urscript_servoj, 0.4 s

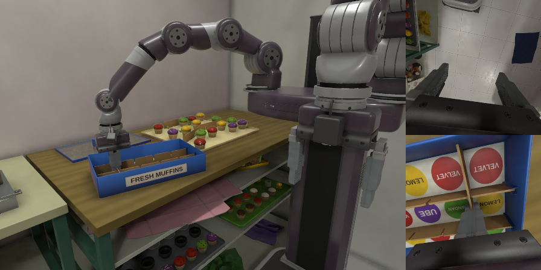R joints 28 63 18 55 0 44 77, 516 -432 31, 0 1 -100, 96 -27 0, 2. L joints -2 32 12 101 0 36 2, 466 175 172, 0 0 -100, 0 100 0, 94. Torso joints 745. Base. Camera 849 275 358, -69 -66 -28, -69 72 -2
servoj([0.4933, 1.1052, 0.3222, 0.9534, 0.0071, 0.7618, 1.3503]) # right
rq_move(249) # right
servoj([-0.0335, 0.5524, 0.2044, 1.7570, -0.0016, 0.6277, 0.0348]) # left
rq_move(0) # left
set_torso([0.745])
set_base([0.000, 0.000, 0.0000])

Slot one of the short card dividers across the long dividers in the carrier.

servoj([0.4919, 1.1102, 0.3196, 0.9488, 0.0068, 0.7669, 1.3518]) # right
rq_move(92) # right
set_base([0.000, 0.000, 0.0003])
